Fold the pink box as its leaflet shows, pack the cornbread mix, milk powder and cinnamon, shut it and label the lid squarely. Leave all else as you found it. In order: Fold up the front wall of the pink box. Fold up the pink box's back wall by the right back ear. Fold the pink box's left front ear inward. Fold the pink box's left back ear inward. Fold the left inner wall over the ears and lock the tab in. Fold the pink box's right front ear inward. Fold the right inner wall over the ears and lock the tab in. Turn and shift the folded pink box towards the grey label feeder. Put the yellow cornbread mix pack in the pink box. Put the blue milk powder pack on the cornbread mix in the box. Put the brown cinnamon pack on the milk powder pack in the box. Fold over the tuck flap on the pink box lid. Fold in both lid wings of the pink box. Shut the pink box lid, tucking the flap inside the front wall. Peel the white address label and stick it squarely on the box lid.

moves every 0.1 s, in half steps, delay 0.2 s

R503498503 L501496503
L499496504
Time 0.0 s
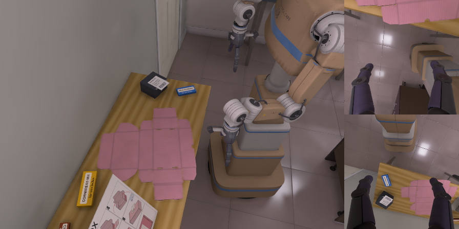C550 R570684488500600500501500400126t500426646i500574647e569602539 L557727395500600500499500600126t500575646i500426647e618689418

L485490506496504505500
L461480510491512510500
L433466518484520516500
L408452531480528523500
L388436545475536530500
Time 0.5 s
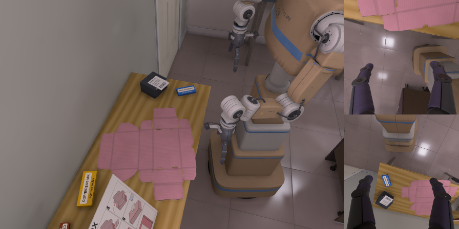C550 R570684488500600500502500400126t500426646i500574647e569602539 L548724397493600494507507599126t500575646i500426647e614687417

L372420563473544537500e445476501
L364404586471550543500e440472503
L362388612469556549500e435464499
L373382637468564551500e434458495
L394384661468570551500e435452493
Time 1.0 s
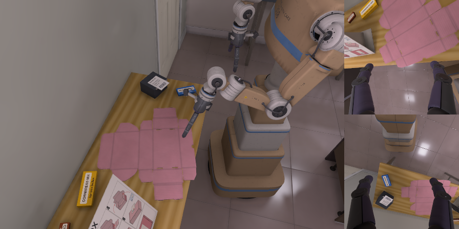C550 R570684488500600500502500400126t500426646i500574647e569602539 L512701416454586479538540583126t500575646i500426647e599680416

L423394668470572547500e439446488
L449404660473570544500e441438476
L476426631479562537500e449430462
L496452600484556528500e458424448
L512484565486550516500e467420441
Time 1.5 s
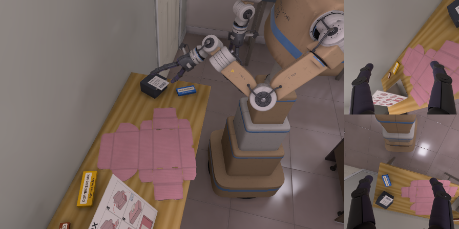C550 R570684488500600500502500400126t500426646i500574647e570602539 L491675457417556500552577537126t500575646i500426647e582664410

L525516533487542502500e476420439
L534540499487532489500e485422444
L539556471487524481500e493424445
L541564446487514475500e500430449
L542560430488506473500e506438458
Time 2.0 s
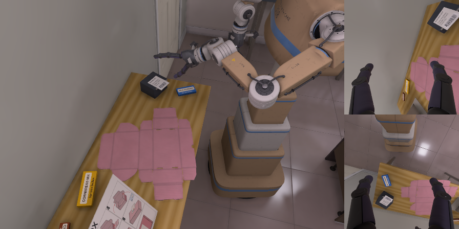C550 R570684488500600500502500400126t500426646i500574647e570602539 L498681463420556521559580508126t500575646i500426647e577643395

L542554423488500473500e508448463
L541548427490498473500e509460472
L535534440492496479500e508466477
L528524453495494484500e506472483
L518514470497494489500
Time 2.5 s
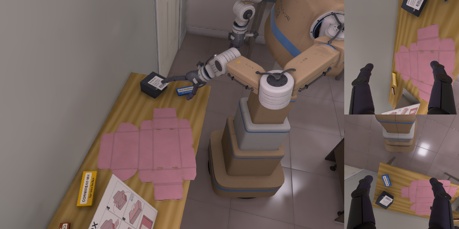C550 R570684488500600500502500400126t500426646i500574647e570602539 L508696443435575516576566501126t500575646i500426647e579631384

L508504488497498495500
hold
hold
L503496503
hold
R493498508497504501500t500506500i500493500 L497492508t500493500i500507500
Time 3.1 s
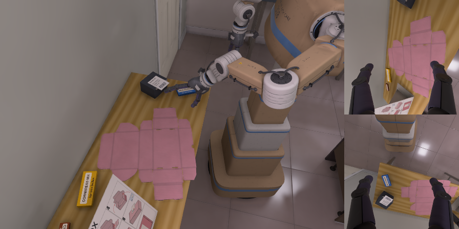C550 R570684488500600500502500400126t500426646i500574647e569602539 L510699439439578513579562501126t500575646i500426647e580629383

R460498531489522507500t500512500i500488500e484486547 L475476530t500488500i500512500
R427498556484540511500i500489500e475480589 L453462552t500488500i500512500
R412498568479548512500t500510499i500490499e474498599 L443458563t500491500i500511500
R413500566479548512500t500507500i500489500e479512596 L443458563t500493500i500511500
R413500564479548514500t500506500i500489500 L444456560t500495500i500511500
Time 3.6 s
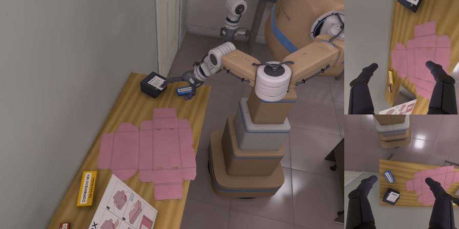C550 R556684497492599490477489403106t500438646i500561647e565600555 L502693448439578513579562501106t500561646i500439647e573626393

R417500559480546515500t500505500i500488500 L454460550500498500500t500495500i500511500
R415500560480548515500t500506500i500489500 L475472532t500494500i500511500
R412500562479548514500t500507500i500489500 Lt500493500i500511500
R412500562479548514500t500508500i500488500 Lt500492500i500511500
R415500560480548515500t500508500i500488500 L503498499t500492500i500512500
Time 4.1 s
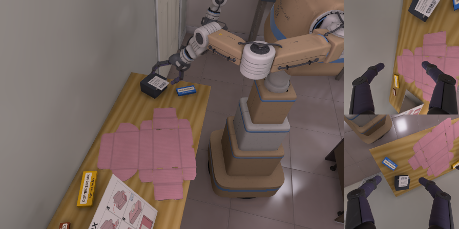C550 R531685514473594479440467427080t500448646i500544647e563605579 L491686458439578512579561502080t500552646i500455647e567622406

R414500562480550515500t500508500i500488500e508520547 Lt500492500i500512500
R415498560480548516500t500508500i500495500 Lt500492500i500510500
R413498558480546516500t500508500i500495500 Lt500492500i500505500
R413500560479548514500t500511500i500496500 Lt500489500i500504500
R415502558479548514500t500508500i500499500 Lt500489500
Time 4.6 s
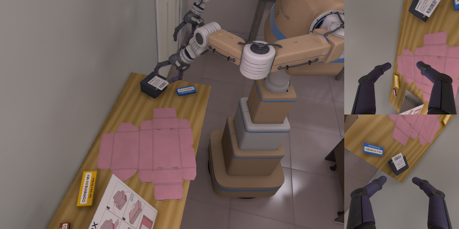C550 R506685531451585479421447468055t500460646i500532647e565612592 L491686458439578513579561502053t500540646i500470647e567622406

R422500552480544515500t500509498i500484496 Lt500492498i500515496
R456496530491524510500t500505500i500498500 Lt500496500i500501500
R489496507497508503500t500510498i500485496 Lt500498500
R503496497t500501501i500506501
hold
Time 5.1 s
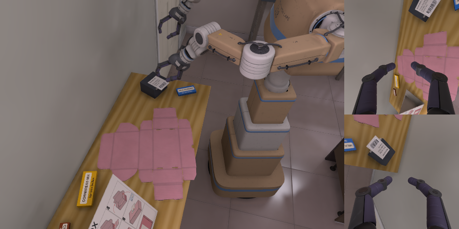C550 R490686542439578485421439499033t500472645i500523646e566617594 L491686458439578512579561502037t500529646i500476646e567622406

hold
hold
R505496497 L504496499
L506494500
R505494497
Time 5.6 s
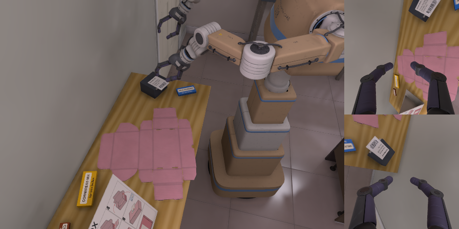C550 R490686541439578485421439499039t500472646i500528646e566617594 L491686458439578512579561502039t500528646i500473647e567622406

hold
hold
hold
B501503500
B504510501
B507520502
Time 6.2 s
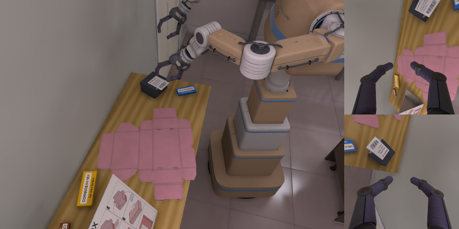C550 R490685541439578485421439499039t500472646i500528646e566617594 L491685458439578512579561502039t500528646i500473647e567622406

B511531503
B515541504
B518550504
B519554505
B521560506
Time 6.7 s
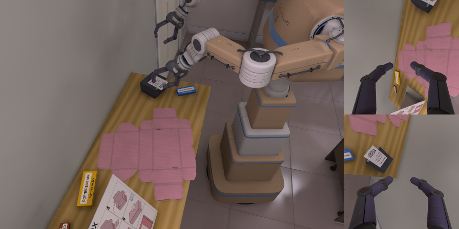C550 R484685524440578484421439498039t500472646i500528646e558617574 L486685441439578512579561503039t500528646i500473647e562622386

B522562506
B522561505
B521559505
B519556505
B517551505
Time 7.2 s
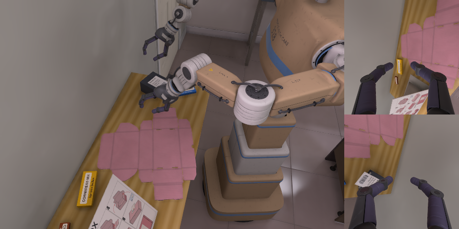C550 R473685488440578483421439497039t500472646i500528646e546617540 L477685405439578511579561504039t500528646i500473647e553622352

B515542504
B512533503
B508522502
B504512501
hold
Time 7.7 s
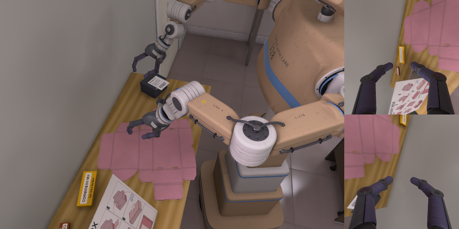C550 R465685461440578482421439495039t500472646i500528646e539617518 L470686379438578510579561505039t500528646i500473647e548622330

hold
R504498501
hold
hold
hold
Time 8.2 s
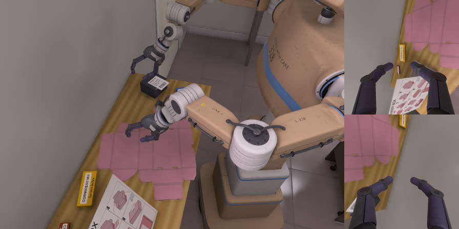C550 R465685461440578482421438495039t500472646i500528646e538617517 L470685378438578510579562505039t500528646i500473647e548622329

hold
hold
R504498501
R503504499e499524497 L504504499e499522504
R503514499e501548498 L503516499e499544502
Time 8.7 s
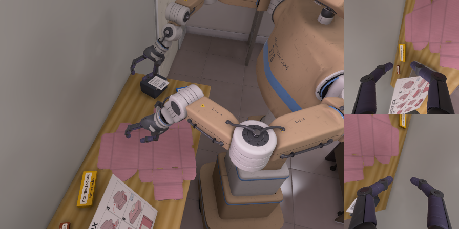C550 R465685460440578482421439495039t500472646i500528646e538617517 L470685377438578510579561505039t500528646i500473647e548622329

R504528501e501564498 L503528499e501560504
R504536501e501570498 L504536501e500568506
R504546499e501578496 L504546501e502574507
R503546499e502572494 L504548501e502568507
R502542501e502562494 L504542501e502558507
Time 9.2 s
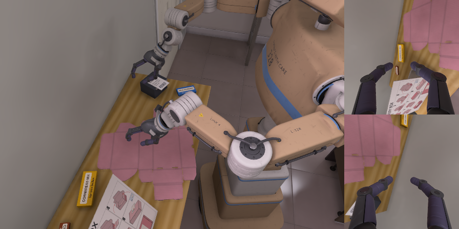C550 R465693460440578482421439495039t500472646i500528646e539634517 L470693377438578510579561505039t500528646i500473647e549638329

R504532501e499550496 L504532499e500548506
R504534499e499552496 L504534499e500550506
R503536499e500554494 L503536499e500552506
R503534499e500550494 L502534501e500548506
R504532499e500548494 L504532501e500546506
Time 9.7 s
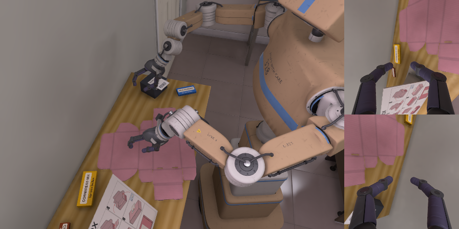C550 R465705460440578482421439495039t500472646i500528646e539649517 L470705377438578510579561505039t500528646i500473647e549652329

R504532499e500546494 L504532501e498544506
R504532499e498548493 L504534501e498546506
R502536501e500554494 L504538499e500552506
R502534501e500550494 L503534499e500550506
R504536499e500550494 L503534499e500548506
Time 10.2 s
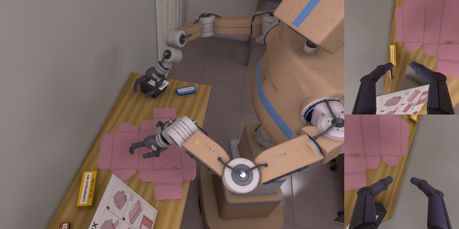C550 R465715460440578482421439495039t500472646i500528646e540663517 L470715378438578510579562505039t500528646i500473647e550666330

R504534499e500550494 L504534499e498548506
R502536501e500556494 L504536501e499552508
R502534501e501556492 L502536501e499554508
R504532501e499554491 L503532499e499552508
R504524499e497550491 L504524499e497548509
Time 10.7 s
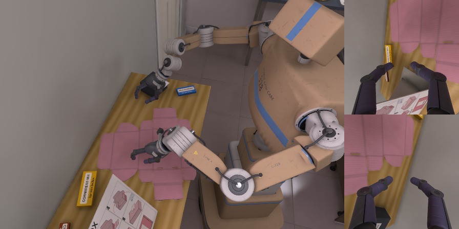C550 R465726460440578482421439495039t500472646i500528646e540677516 L470725377438578510579562505039t500528646i500473647e550680331

R503512499e499536489 L504510501e499534510
R503500499e501516492 Le499514508
hold
L504500499
hold
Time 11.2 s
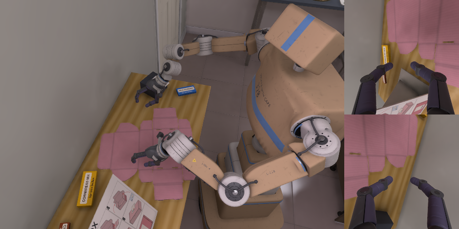C550 R465730460440578482421439495039t500472646i500528646e540685515 L470730377438578510578562505039t500528646i500473647e550687332

hold
R487522494 L487522500
R474548489 L473548504
R468560487 L467560504500502500500
R468558489 L467556504
R468558487 L467558504
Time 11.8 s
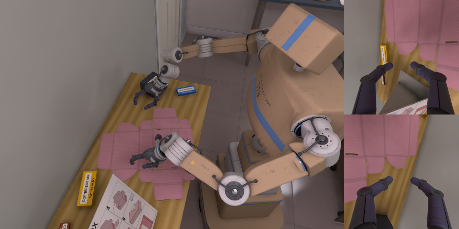C550 R461737459440578482421439495039t500472646i500528646e540688511 L466737378439578509579561505039t500528646i500473647e550689335

R470556488 L470556503
R476552490 L477552501
R483548494 L483548501
R494540498501500503500 L493540502
R502532501 L502532501
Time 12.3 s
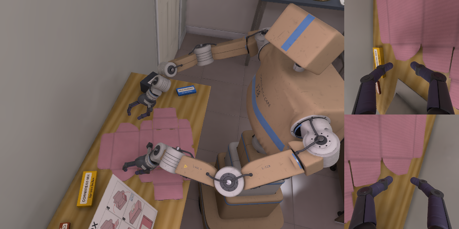C550 R452753456441578482421439495039t500472646i500528646e539691501 L457753379439578510579561505039t500528646i500473647e549692343

R504526501 L504524499
R506518500 L504518499
R511508499 L510508501
R515502501 L515502499
R522500499t500497500 L522500497
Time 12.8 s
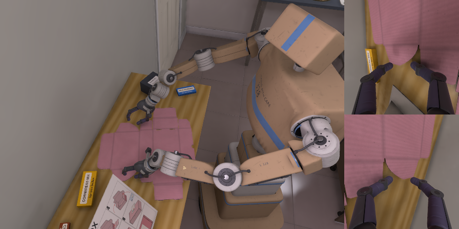C550 R452761456440578482422438495038t500473646i500528646e541694499 L456761379438578510579562505037t500527646i500473647e550695345

R529498495t500496501 L529498495t500504501
R535498495t500495501 L534498492t500505501
R539498492t500495501e506506519 L539498490t500505501
R540498492t500495501 L539498490
R539498492t500494501 L537498491t500505501e512504470
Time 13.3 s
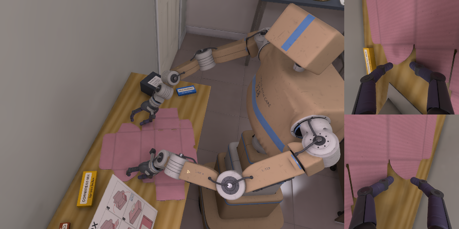C550 R458761455440578482422438495037t500474645i500528646e543697505 L463761378438578510578562505037t500526646i500473647e554699337

R525500496 L525500494t500506501e506500483
L511500497
Rt500494501
R504500501 Lt500506501
R504494501t500500501i500496500 L504492499t500502501i500502500
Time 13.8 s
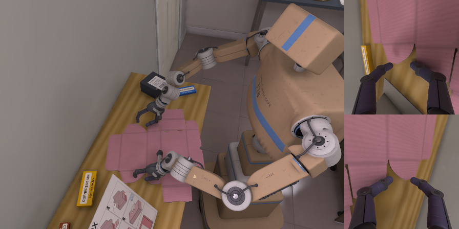C550 R464761453440578482422438495038t500473646i500528646e544698508 L468761376438578510578562505038t500527646i500473647e556699332

R502460501t500507499i500489498 L502458501t500497499i500507498
R501426498500496500500t500520494i500472490 L504422501502502501500t500491498i500514496
R510424489504482499500t500532486i500459479 L528426505508506503500t500485496i500520494
R524446478511468499500t500496502i500507503 L556456508512510502500t500501501i500496501
R537472466515452499500i500520508 L582486512518516504500
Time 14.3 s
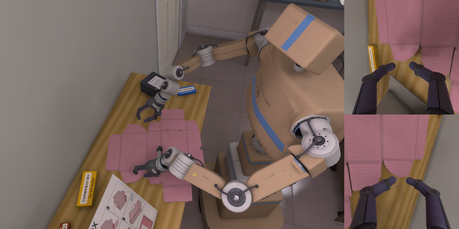C550 R464750452441578480422438490000t500490641i500504638e542694509 L471749377438577513578562505019t500520644i500484644e556697329

R548490457516438497500 L598504516520518504500
R553496454518432497500 L606512518522520505500e573530432
R552500456518434497500t500498500 L605512520522520505500e576524435
R553500454518432497500 L608514519523520506500e583522439
R553498454518432497500 L606514518523520506500
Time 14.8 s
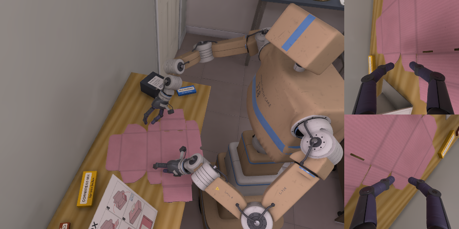C550 R476747440458583464441445441031t500476646i500523646e540689508 L496749382439570536576565503034t500526646i500475646e573705311

R553498454518432497500 L606512518523522508500
R554498452518432497500 L605512520523522508500
R554498452518432497500 L607514521523520508500
R548498457515438499500 L605514520521520507500
R529498476511462499500 L605514520522520505500
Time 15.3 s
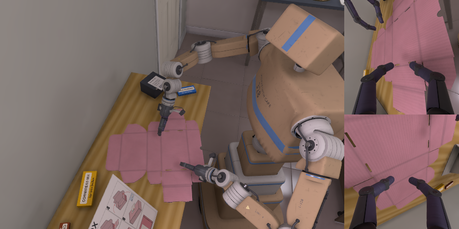C550 R491747427485590460490458410032t500475646i500524646e536681496 L524753387444557560573568504034t500526646i500475646e597708299

R511498493504486499500 L599512520522518505500
R503498503 L561506514513512504500
L519500506
hold
hold
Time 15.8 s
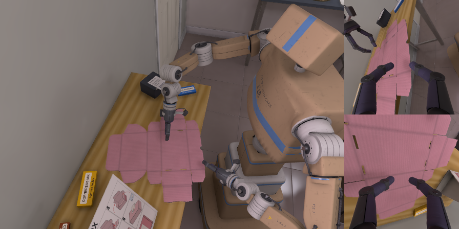C550 R495747424492592462506463407032t500475646i500524646e535678490 L543755391450546574571571504034t500526646i500475646e610707295

L502498501
hold
hold
R504498506
hold
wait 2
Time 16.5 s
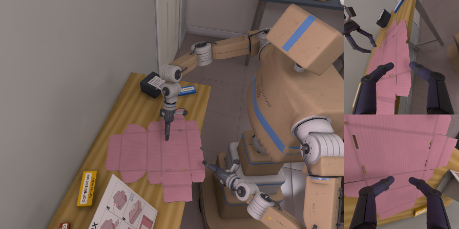C550 R495747424492592462505463407032t500475646i500524646e535678490 L543755390450546574571570504034t500526646i500475646e610707295

R503540505 L500536532500500525500
R502576507 L498568558499500548500
R504568508 L493558559497498541500
R503536505 L484530547498498520500
R503520503 L476514541497500508500e477528539
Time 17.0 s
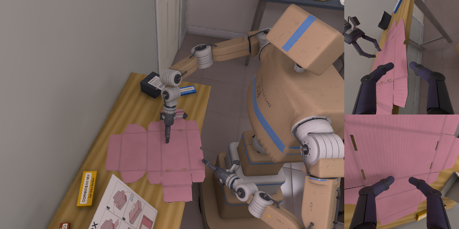C550 R495758425492592462505463407032t500475646i500524646e537684489 L542764398442535574555584504035t500526646i500475646e614719306

R502512501 L474506535e471518530
R501508503 L484500522e482510517
R503506503
Rt500495502 L502498501
Rt500494502
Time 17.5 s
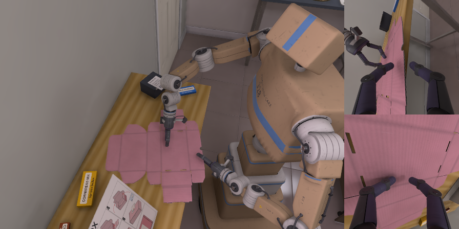C550 R495762425492592462505463407028t500480644i500524646e537685488 L537767406440532573550587503035t500526646i500475646e610724313

Rt500493502 Lt500495500i500504500
Rt500492503
Rt500491503 Lt500495500i500504500
Rt500491503 Lt500495500i500504500
Rt500490503 Lt500495500i500504500
Rt500490503 Lt500495500i500504500
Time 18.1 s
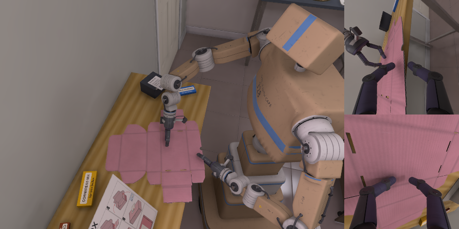C550 R495762425492592463506463407028t500479645i500524646e537685488 L537767406440532573550587503026t500521646i500478646e610724313

Rt500489503 Lt500495500i500504500
Rt500488503 Lt500495500i500504500
Lt500495500i500504500
Rt500488503 Lt500495500i500504500
Rt500487503 Lt500495500i500504500
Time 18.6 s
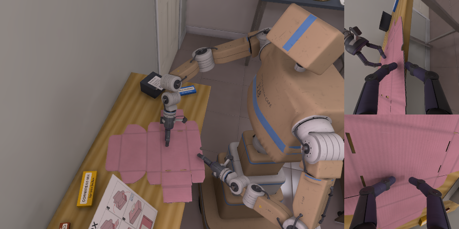C550 R495762425492592462506463407029t500478645i500524646e537685488 L537767406440532573550587503012t500513646i500484646e610724313

Lt500495500i500504500
Rt500486503 Lt500500499i500501500
Lt500492496i500510496
Lt500483490i500524487
Rt500486504 Lt500484492i500522489
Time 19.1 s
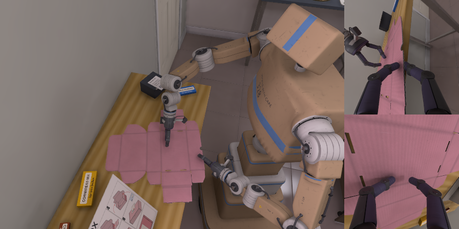C550 R495762425492592462506463407030t500477645i500524646e537685488 L537767406440532573550587503004t500509646i500488646e610724313

Rt500485504 Lt500486493i500520490
Lt500483491i500524487
Lt500480489i500529483
Rt500485503 Lt500478487i500533480
Lt500475484i500537475
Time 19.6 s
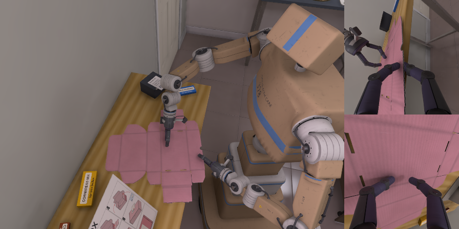C550 R495761424492592462506463407030t500477646i500524646e537685488 L537767406440531573549587503000t500506645i500490645e610724313

L502498501499500496500t500472480i500541469
L497482501501500479500
L491464501502500463500t500472481
L485454501503500453500
Rt500485502 L477452499504500451500
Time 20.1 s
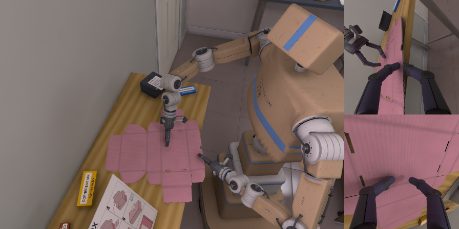C550 R495761424491592462506463407030t500477646i500524646e537685488 L536764406444539574561579504000t500505644i500491645e607722311

L468456500503500446500
L462462500502500444500
Rt500486503 L454466499503500440500
Rt500487503 L450474498504500438500i500538471
Rt500488503 L448482499503500440500
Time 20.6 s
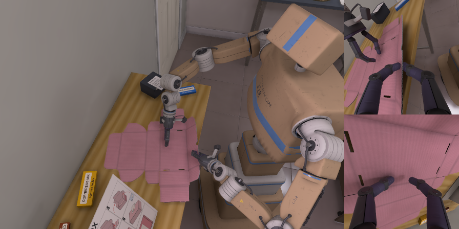C550 R494761425491592463506463407033t500475645i500524646e537685488 L529755406470559575591540506000t500505644i500492644e584713310

Rt500489503 L447488501504500438500
L453498503505500441500
Rt500491502 L455508502504500442500e406440581
Rt500492502 L468512502502500454500e422440575
L478514501499500466500e443448572
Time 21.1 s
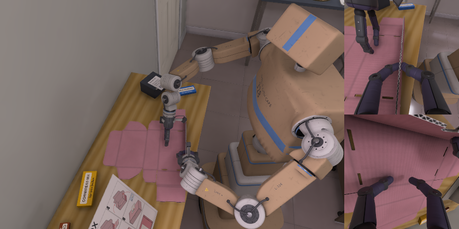C550 R494761425491592463506463407034t500474646i500524646e537685488 L516754405505562578599486505000t500504643i500492645e559700325

Rt500493502 L489516503498500474500e457458572
Rt500493503 L491520503499498477500e460462590
L491524503499498477500t500475484i500540471e469468608
Rt500493503 L491516501497498489500t500474483i500540471e486486586
L504502501496500505500e498502525
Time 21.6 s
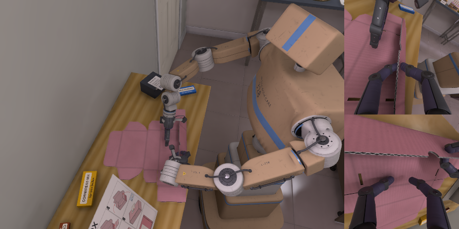C550 R495761425491592463506463407031t500476646i500524646e537685488 L511757405521558579591460505000t500503643i500491645e547688347

L525498508500502513500e513524468
L529492508501504515500e526546439
L522490499498504518500e538556435
Rt500492502 L516490497498500520500e540554442
L518490497498500518500
